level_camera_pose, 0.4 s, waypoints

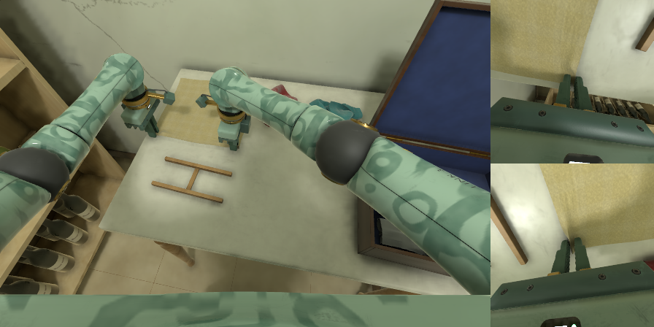R -32 553 412, 0 100 0, 22 -1 98, 11. L -277 553 459, 0 100 1, -22 1 -98, 9. Base. Head 0 58. Camera 566, 0 85 53, 100 0 0
R492638353500600500522499598011 L431638365500600501478501402009 B500500500 E500500

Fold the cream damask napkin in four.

R492639353500600500522500598008 L431638365500600501478501402006
